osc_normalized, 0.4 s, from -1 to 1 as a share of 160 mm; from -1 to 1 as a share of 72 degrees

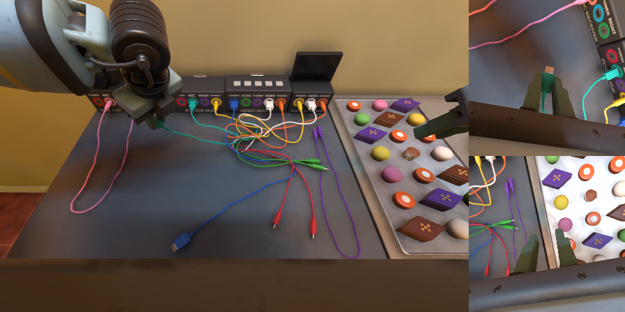R 416 -346 183, 34 1 -94, 1 -100 0, 27. L 508 181 118, 21 27 -94, 80 -60 1, 17. Base. Head 0 55. Camera 193 0 429, 57 0 -82, 0 -100 0

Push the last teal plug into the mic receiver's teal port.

[0.000, 0.000, 0.000, 0.000, 0.000, 0.000, 0.51, 0.319, 0.257, -0.014, 0.003, -0.006, -0.418, 1.00, 0.000, 0.000, 0.000, 0.000, 0.000]
